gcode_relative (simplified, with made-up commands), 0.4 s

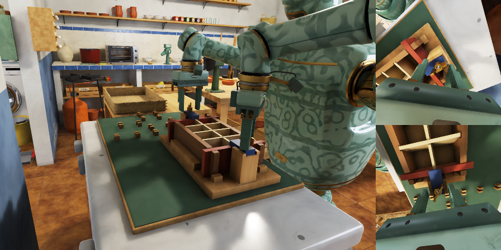R 457 -138 135, 0 1 -100, 99 14 0, 51. L 428 177 135, 0 0 -100, 66 75 0, 51. Base. Camera 741 632 347, -32 -89 -32, -94 33 4

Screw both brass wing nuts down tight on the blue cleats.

T1 G91 G1 X-0.6 Y-0.5 Z0.2 A0.3 B-0.3 C51.6 S50.6
T2 G91 G1 X0.4 Y-0.9 Z0.4 A0.5 B-0.4 C51.9 S50.6
